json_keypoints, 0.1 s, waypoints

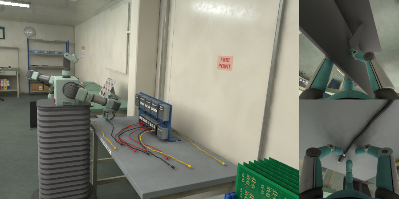R 410 144 10, -1 12 -99, -100 -3 0, 34, tips 0 -25 133, 22 13 133, -21 13 133. L -64 678 51, -2 25 -97, 3 -97 -25, 0, tips 0 7 146, 5 -6 146, -4 -6 145. Base. Camera -179 -2113 650, 40 90 -18, 91 -40 6
{"right": {"points": [411.3, 129.6, 129.5, 437.3, 144.9, 10.2, 383.4, 143.3, 10.5], "thumb": [0.0, -25.1, 132.6], "index": [21.6, 12.6, 132.7], "middle": [-21.4, 12.6, 132.6]}, "left": {"points": [-62.1, 647.3, 166.9, -63.7, 668.1, 48.3, -64.4, 687.4, 53.4], "thumb": [0.0, 6.8, 146.5], "index": [4.7, -6.1, 146.3], "middle": [-4.3, -6.3, 145.2]}, "base": [0.0, 0.0, 0.000]}

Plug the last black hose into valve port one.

{"right": {"points": [411.0, 127.6, 112.6, 436.5, 143.0, -6.6, 384.4, 141.5, -6.5], "thumb": [0.0, -22.5, 132.4], "index": [20.0, 11.4, 132.5], "middle": [-19.4, 11.1, 132.6]}, "left": {"points": [-62.8, 646.2, 171.0, -63.0, 639.5, 45.1, -66.0, 714.3, 64.9], "thumb": [0.0, -30.7, 114.1], "index": [-35.4, 20.8, 97.1], "middle": [33.6, 19.7, 99.0]}, "base": [0.2, 0.0, 0.000]}
